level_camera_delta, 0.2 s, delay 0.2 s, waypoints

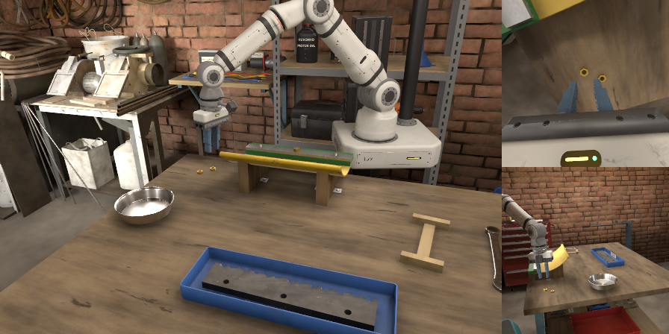R -142 447 1109, -6 100 -3, -59 -6 -81, 25. Base. Camera 529, -2 43 90, 100 4 0

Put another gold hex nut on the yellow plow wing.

R497522501503498493500 B500500500
